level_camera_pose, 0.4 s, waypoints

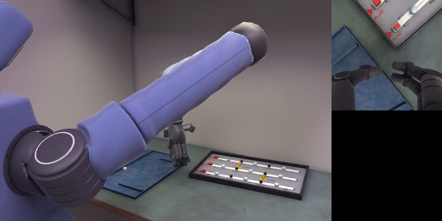R 27 575 1284, 0 100 -1, 28 -1 -96, 22, tips 0 -23 158, 15 21 160, -15 21 160. Base. Camera 635, -1 26 97, 100 3 0
R507644571500600499528499404022t500500500i500500500m500500500 B500500500

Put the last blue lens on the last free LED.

R497644574501600499567499425022t500499501
